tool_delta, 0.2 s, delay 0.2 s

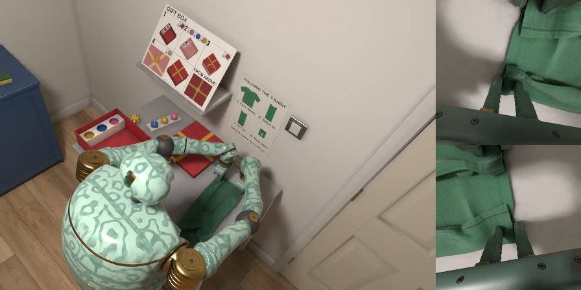R 327 1301 797, 0 100 0, 54 0 84, 21. L 232 1301 864, 1 100 -1, -54 0 -84, 21. Base. Camera 2097, 13 77 63, 99 -16 0

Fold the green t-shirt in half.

R499493503500500500487 L499507504500499500487 B500500500
